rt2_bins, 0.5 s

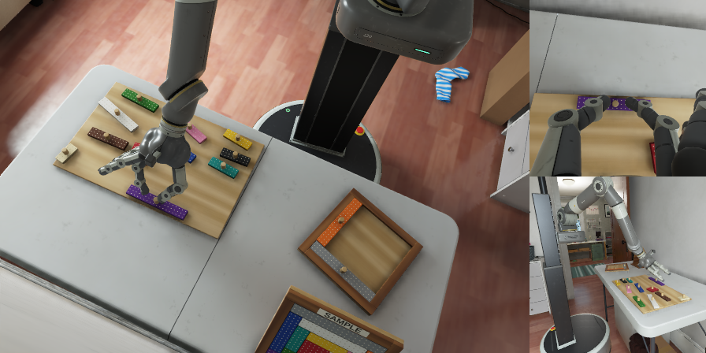R 550 -420 73, 57 -13 -81, -16 -99 5, 25, tips 0 -25 176, 30 124 157, 0 23 178, -30 124 157. Camera 880 -147 1015, -43 -2 -90, -26 96 10

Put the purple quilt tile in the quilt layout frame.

0 128 128 124 129 128 128 214 128 128 128 128 128 128 128 128 128 128 128 128
